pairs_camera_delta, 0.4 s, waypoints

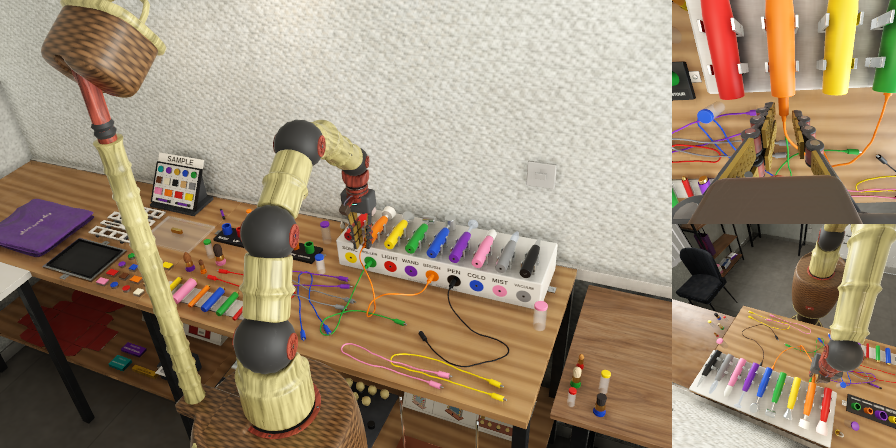R 82 51 1983, 12 81 57, 88 18 -43, 22. Base. Camera 1319, -11 -82 -57

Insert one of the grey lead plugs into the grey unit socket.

position x=-47 y=+22 z=-61 rotation rx=+2.2 ry=+19.2 rz=+13.8 | base forward=+0 left=+0 turn_left=+0.0
